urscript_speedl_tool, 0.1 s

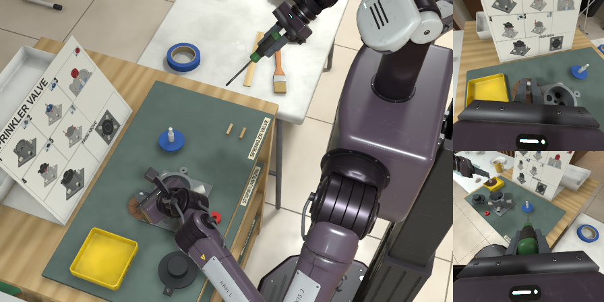R 122 1162 1171, -69 64 -33, -42 0 91, 29. L -187 1262 766, -59 63 50, 65 0 76, 9. Base. Camera 1434, 1 81 58, 100 -1 0

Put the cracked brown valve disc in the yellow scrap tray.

speedl(in_tool([0.000, 0.000, 0.000, 0.00, 0.00, 0.00]), a=5) # right
rq_move(254) # right
speedl(in_tool([-0.020, -0.220, 0.050, 0.27, 0.01, -0.23]), a=5) # left
rq_move(255) # left
set_base([0.000, 0.000, 0.00])
